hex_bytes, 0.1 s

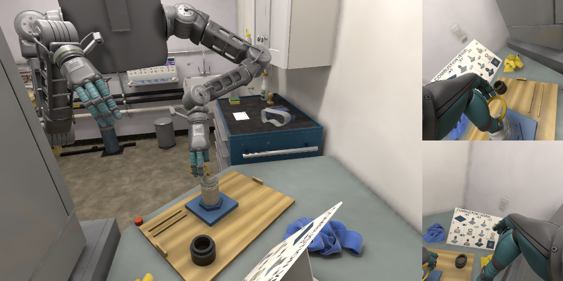R -237 156 516, 33 94 1, 43 -14 -89, 96, tips 15 -12 123, 21 106 124, 4 106 125, -13 107 122. L -71 394 639, 0 100 0, -8 0 100, 53, tips 14 -13 124, 24 -81 125, 6 -80 125, -11 -43 55. Base. Camera 589, -3 43 90, 100 7 0

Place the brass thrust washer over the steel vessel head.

80080080080080080000080080080080080080080080080080080080079C82881C80080080099C800800800800800800800800800800800800800800800
